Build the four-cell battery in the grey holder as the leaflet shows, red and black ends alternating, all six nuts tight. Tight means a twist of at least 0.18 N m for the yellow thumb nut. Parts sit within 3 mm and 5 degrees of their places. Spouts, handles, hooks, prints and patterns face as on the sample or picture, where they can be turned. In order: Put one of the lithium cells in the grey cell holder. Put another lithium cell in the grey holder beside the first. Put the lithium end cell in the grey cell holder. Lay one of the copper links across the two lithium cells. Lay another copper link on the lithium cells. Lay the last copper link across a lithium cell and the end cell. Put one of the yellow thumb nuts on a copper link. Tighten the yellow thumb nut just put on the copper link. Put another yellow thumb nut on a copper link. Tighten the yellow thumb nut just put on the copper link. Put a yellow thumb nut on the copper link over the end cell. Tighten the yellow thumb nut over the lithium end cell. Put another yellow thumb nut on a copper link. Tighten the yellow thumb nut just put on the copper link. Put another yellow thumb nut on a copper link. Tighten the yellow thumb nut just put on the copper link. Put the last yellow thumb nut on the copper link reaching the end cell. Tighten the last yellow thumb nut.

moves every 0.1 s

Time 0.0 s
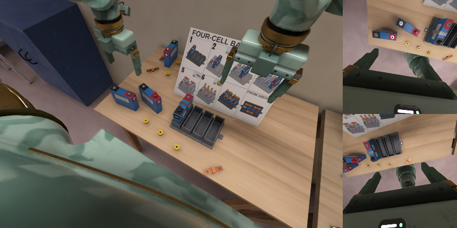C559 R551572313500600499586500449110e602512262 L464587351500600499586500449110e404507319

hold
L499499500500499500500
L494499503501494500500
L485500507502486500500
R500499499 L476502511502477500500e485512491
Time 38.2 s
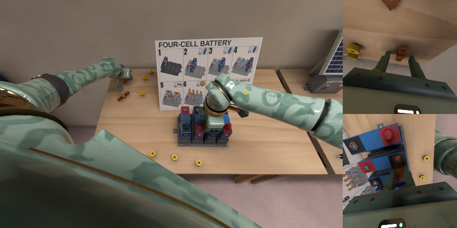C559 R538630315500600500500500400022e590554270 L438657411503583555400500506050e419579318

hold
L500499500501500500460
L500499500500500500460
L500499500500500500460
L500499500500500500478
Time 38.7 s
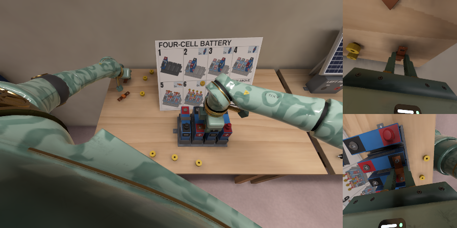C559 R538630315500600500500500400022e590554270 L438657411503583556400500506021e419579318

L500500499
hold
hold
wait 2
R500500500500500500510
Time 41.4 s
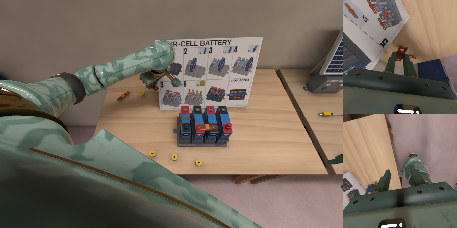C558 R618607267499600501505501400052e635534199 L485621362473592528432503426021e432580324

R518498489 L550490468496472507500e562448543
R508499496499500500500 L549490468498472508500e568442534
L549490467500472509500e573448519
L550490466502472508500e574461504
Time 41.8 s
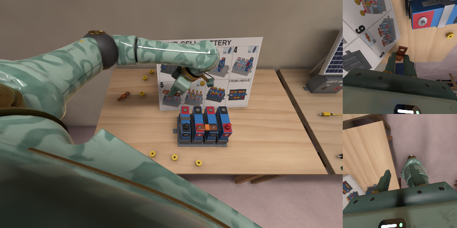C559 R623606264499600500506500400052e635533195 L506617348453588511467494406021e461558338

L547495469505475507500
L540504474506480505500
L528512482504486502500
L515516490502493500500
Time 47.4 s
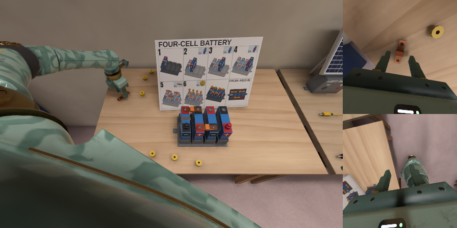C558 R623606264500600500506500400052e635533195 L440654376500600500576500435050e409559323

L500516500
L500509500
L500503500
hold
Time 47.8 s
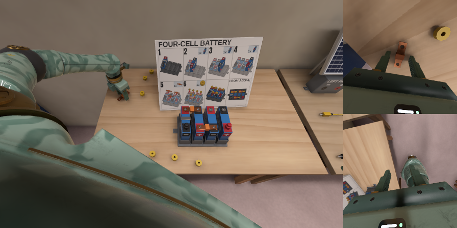C558 R623606264500600500506500400052e635533195 L440658376500600500576500435050e411562324

L500499500500500500460
L500499500500500500460
L500499500500500500460
L500500499500500500478
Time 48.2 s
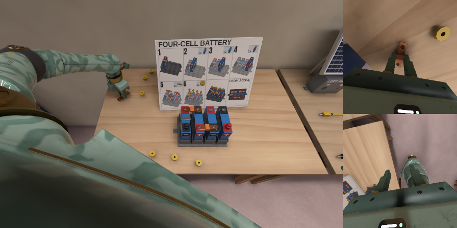C558 R623606264500600500506500400052e635533195 L440657376500600500576500435021e411562324

hold
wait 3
L502488499
L507476497500502500500
L520468490500506500500
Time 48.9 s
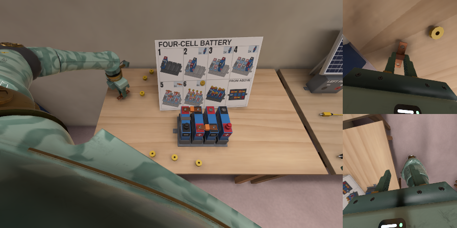C559 R623606264500600500506500400052e635533195 L441653375500600500575500434021e409559323

L534465481500509500500
L546466475499512500500
L552470472499514500500
L555473471499515500500e513497510
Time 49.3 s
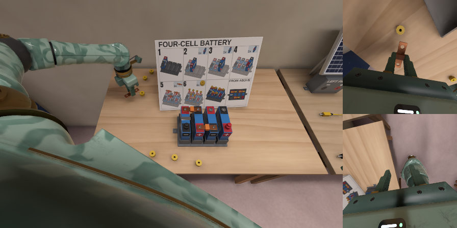C558 R623606264500600500506500400052e635533195 L459638366500600501563501422021e407554324

L558475472499515500500e520499514
L560477474499515500500
L561479476499515500500
L562480479499514499500
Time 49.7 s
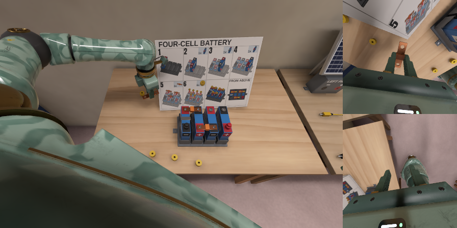C559 R623606264500600500506500400052e635533195 L484628355499600500544500410021e418555331

L563481481500513499500
L564483482500512500500
L565484482500512500500
L564486483500512499500
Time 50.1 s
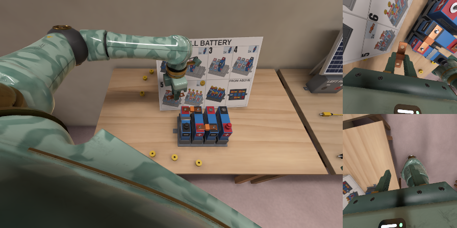C559 R623606264500600500506500400052e635533195 L511621347499600500526500403021e440557338

L564488482500512499500
L564491482500512499500
L562495482500512499500
L554502484500510499500
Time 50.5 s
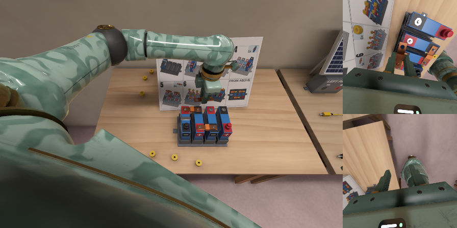C559 R623606264500600500506500400052e635533195 L539617340500600500508500400021e467557337

L543509487501508499500
L526515492501505499500
L510517497
L502511500
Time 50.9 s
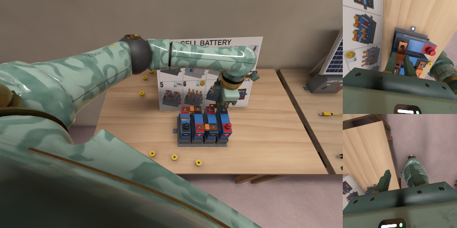C558 R623606264500600500506500400052e634533195 L551623336500600500500500400021e479561332

L500504500500500500500
hold
hold
hold
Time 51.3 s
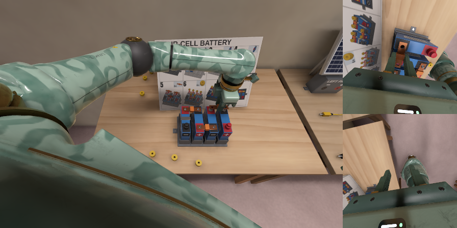C559 R623606264500600500506500400052e635533195 L552624336500600500500500400021e480561332

hold
L499499501
L499499501
hold
L499500500
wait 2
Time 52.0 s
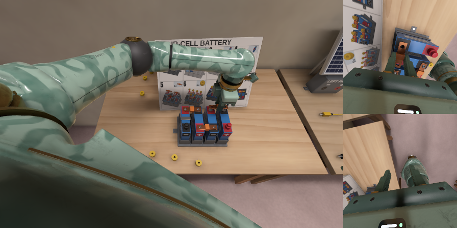C559 R623606264500600500506500400052e635533195 L552624336500600500500500400021e480561332

L499504499
L499508498
L499510499
L500509499
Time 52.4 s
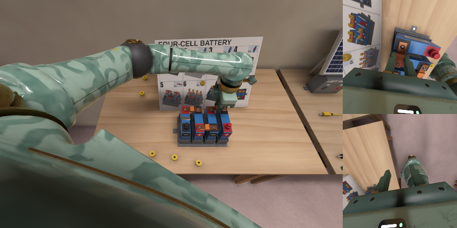C558 R623606264500600500506500400052e635533195 L551627336500600500500500400021e480563331

L500505499
hold
hold
L499501500500500500510
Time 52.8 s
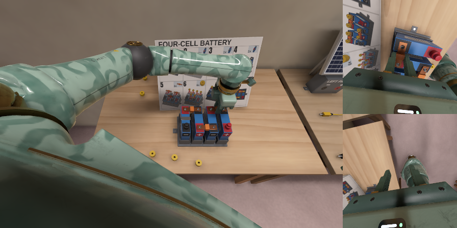C558 R623606264500600500506500400052e635533195 L551628336500600500500500400021e480563331

hold
hold
hold
L500494499
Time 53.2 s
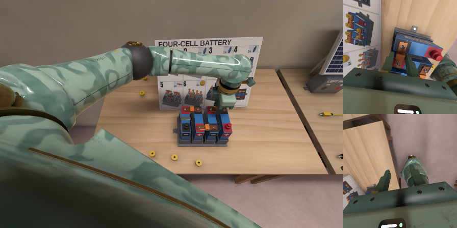C558 R623606264500600500506500400052e635533195 L551628336500600500500500400031e480564331

L499484499
L491477495500498500500
L480476489499496500500
L467479482499494500520
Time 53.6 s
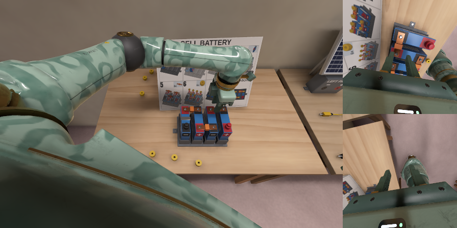C558 R623606264499600500506500400052e634533195 L545619332500600500504500400031e475559334

L455485476500491500500
L448492471500490500500
L445497469499490500500
L444503468499489501500
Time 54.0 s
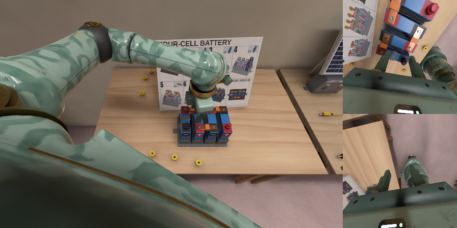C558 R623606264499600500506500400052e635533195 L523616320501600501519501402051e456556339

L445511469499489501500
L448519470499491501500
L450527470499492501500
L452533471499493501500
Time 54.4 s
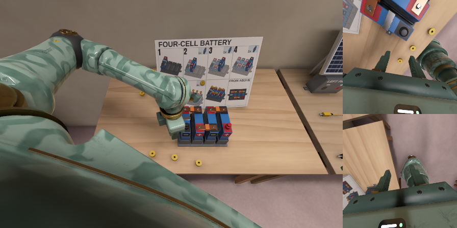C558 R623606264499600500506500400052e635533195 L501625308500600500532500405051e437559336

L455537472500493501500
L461539474500494501500
L468541478500496500500
L478537485500498500500
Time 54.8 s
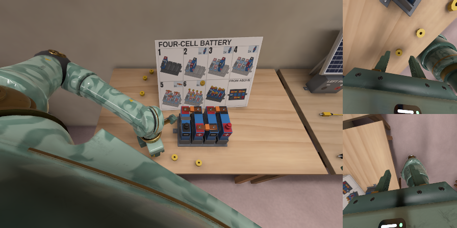C558 R623606264500600500506500400052e635533195 L486643298500600500539500408051e424568328

L488528492
L496517497
hold
hold
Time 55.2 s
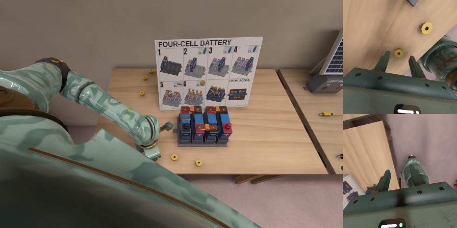C558 R623606264500600500506500400052e635533195 L485649296500600500540500408051e422571325

hold
hold
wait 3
L499508501500499500500
L498517502
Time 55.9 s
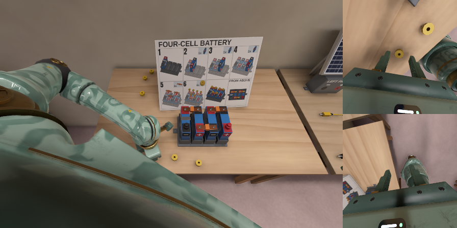C558 R623606264500600500506500400052e635533195 L484651297500600500540500409051e422572325

L499519501
L499516500
L500509500
hold
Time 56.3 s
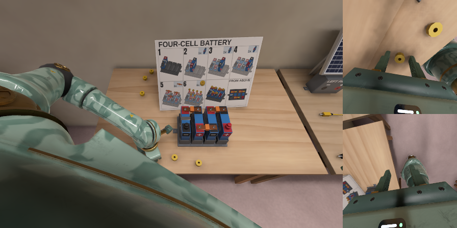C558 R623606264500600500506500400052e635533195 L484657297500600500541500409051e423575324

hold
L500499500500500499460
L500499500500499499460
L499500500500500500460
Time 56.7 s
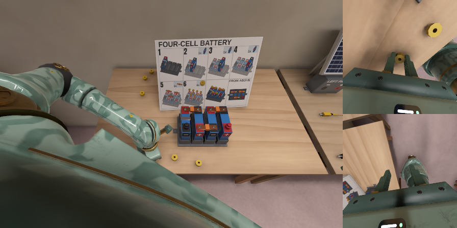C558 R623606264500600500506500400052e635533195 L485657297501600500541500409024e423574324

L499500500500500500490
L500500500500500500490
L500500500500500500490
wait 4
L501489500
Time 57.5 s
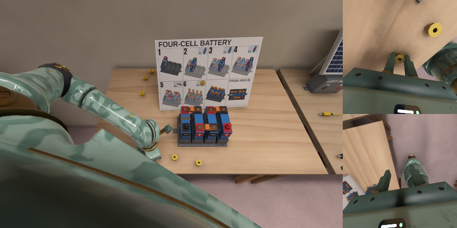C558 R623606264500600500506500400052e635533195 L484657297501600500541500409024e423574324

L503477502500499500500
L511464507500497500500
L521455511500495500500
L531451514500490501500
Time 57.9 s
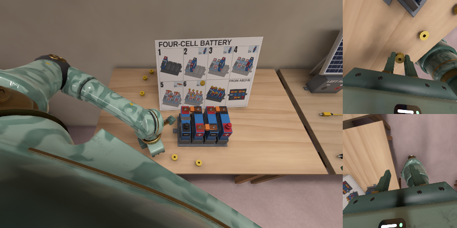C558 R623606264500600500506500400052e635533195 L489642300501600500544500410024e424569328

L537451514500483501500
L540453511500474500500
L541456508500467499500
L542463509500461500500
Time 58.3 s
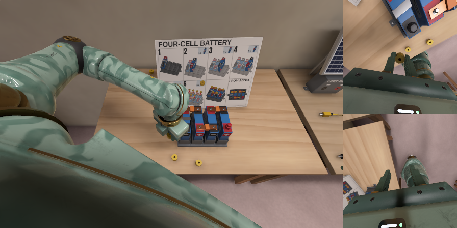C559 R623606264500600500506500400052e635533195 L505622305500600501573500432024e440561336

L542471511499457500500
L543482515500456499500
L543492518500457499500
L537503517500464499500
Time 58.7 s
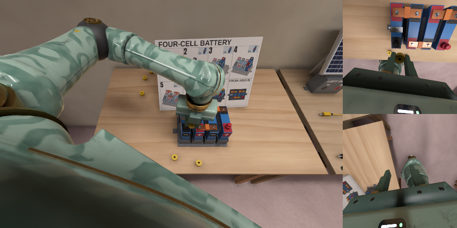C558 R623606264500600500506500400052e635533195 L523614311500600500599500489024e457554339

L528512513500472499500
L515517508501483499500
L506517504501493499500
L501511501
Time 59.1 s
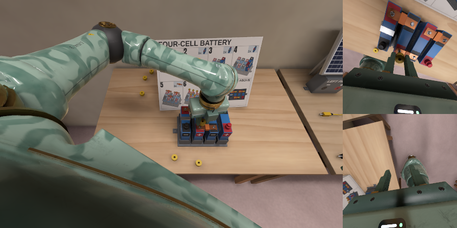C559 R623606264500600500506500400052e635533195 L532620315500600500598500517024e464556338

hold
hold
hold
L499503500500503500500
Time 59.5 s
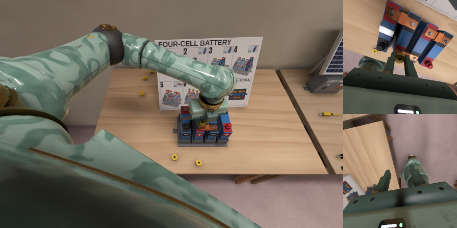C558 R623606264500600500506500400052e635533195 L532621315501600500599499517024e463557338

L498506500500507500500
L498507500501507500500
L498507500501504500500
L499507500500502500500
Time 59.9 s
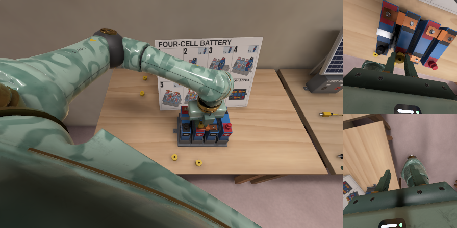C558 R623606264500600500506500400052e635533195 L531624315501600501600499509024e463559337

L499506500500505500500
L500503500500523500500
L500502500501544500500e499508497
L499502500501554500500
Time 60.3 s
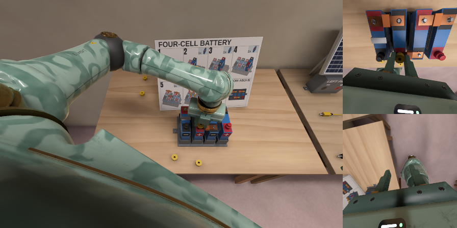C558 R623606264500600500506500400052e635533195 L531625316500600501594500466024e463561337

L499502500500556500500
L499502500501557501500
L499502500501557501500
L499502500500557501500e499509496
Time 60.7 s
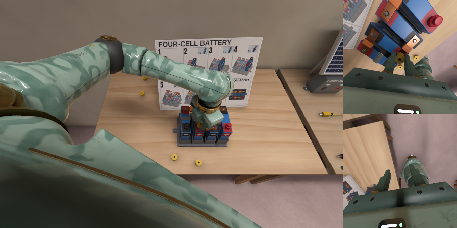C558 R623606264500600500506500400052e634533195 L531625315501600500537500407024e462563336

L498502500501557501500
L498502500501557501500
L498502500501557501500
L498502501501556501500
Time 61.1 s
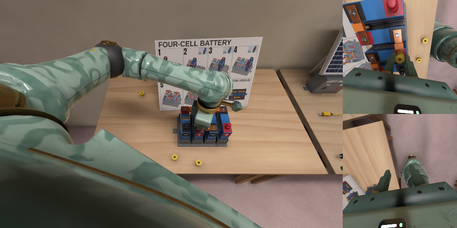C558 R623606264500600500506500400052e635533195 L532625315501600500456500410024e461566335

L498502501501557501500
L498502501501557501500e499508496
L498502501501557501500
L498502501501556501500
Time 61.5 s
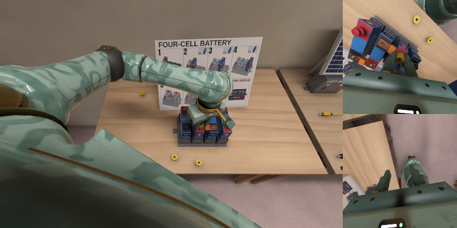C558 R623606264500600500506500400052e635533195 L531625315501600500404501473024e461568334

L499502501501556501500
L499502501501556500500
L499502501501557500500e498508496
L499502501501557500500
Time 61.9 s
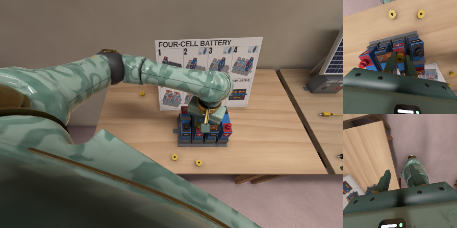C558 R623606264500600500506500400052e635533195 L531625315500600500415500553024e461570333

L499502501501556500500
L499502501501557500500
L500502501501557500500
L500502501501556500500e499509495
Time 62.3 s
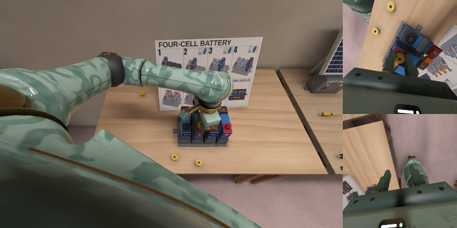C558 R623606264500600500506500400052e635533195 L531625315500600500483500599024e461572332

L500502500501556500500
L500502500501556500500
L500502500501554500500
L500502500501534500500
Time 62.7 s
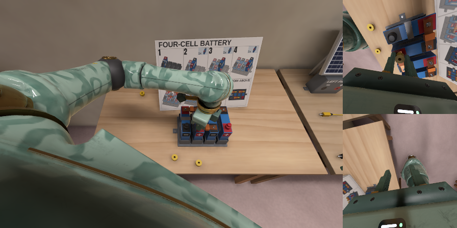C558 R623606264500600500506500400052e635533195 L531625316500600500557500582024e461574330

L500502499501513500500
hold
hold
L500500500500500500500
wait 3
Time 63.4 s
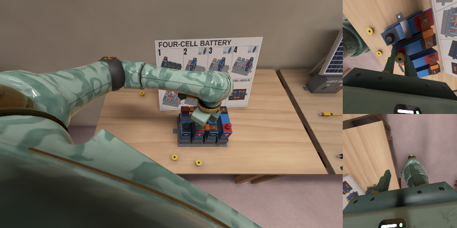C558 R623606264500600500506500400052e635533195 L531625316500600500561500580024e461574330

L500501500500499500510
L500501499501495500500
L499502499501476499500
L499500499500456499500
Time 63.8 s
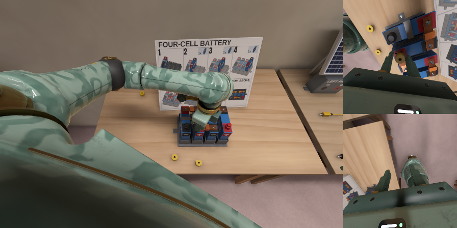C558 R623606264500600500506500400052e634533195 L531626315500600501548499588034e460574330

L500499499499446500500
L500499500499445500500
L500500500500445499500
L500500500500445500500e500498501
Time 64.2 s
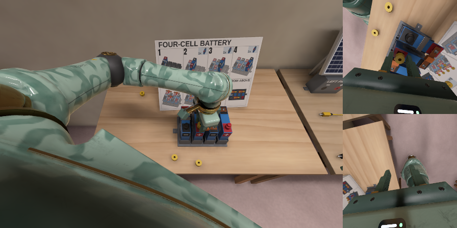C559 R623606264500600500506500400052e634533195 L531626315501600500468500595034e460571332

L500499499500445500500
L500500499500445500500
L500500500500445500500
L500499500500445500500
